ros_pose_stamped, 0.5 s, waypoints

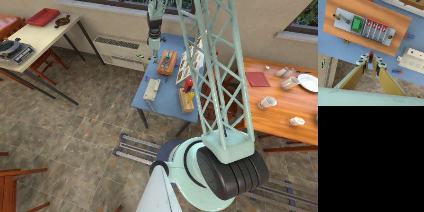R 843 294 75, 1 0 -100, -100 1 -1, 13. Base. Camera 41 214 792, 43 3 -90, 6 -100 0
pose: {position: {x: 0.8433, y: 0.2941, z: 0.0749}, orientation: {x: -0.702, y: 0.712, z: -0.004, w: 0.005}}
gripper: {position: 0.0129}
base: {forward: 0.0000, left: 0.0000, turn_left: 0.000}

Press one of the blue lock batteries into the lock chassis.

pose: {position: {x: 0.8591, y: 0.2274, z: 0.1458}, orientation: {x: -0.652, y: 0.758, z: -0.002, w: 0.002}}
gripper: {position: 0.0079}
base: {forward: 0.0000, left: 0.0001, turn_left: 0.000}
